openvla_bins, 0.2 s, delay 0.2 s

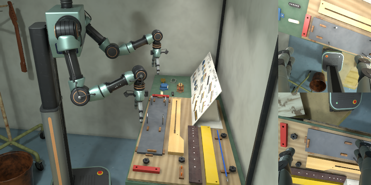R 2 113 1439, 0 91 42, -12 -42 90, 126, tips 0 -75 146, 12 74 147, -12 74 147. L 121 -171 1854, 0 90 43, 12 42 -90, 126, tips 0 75 145, 12 -74 147, -12 -74 147. Base. Camera 936, 0 -91 -42

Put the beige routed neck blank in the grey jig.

129 127 129 128 128 128 255 128 128 128 128 128 128 128 128 128 129 128 129 128 128 128 255 128 128 128 128 128 128 128 128 128 139 116 151
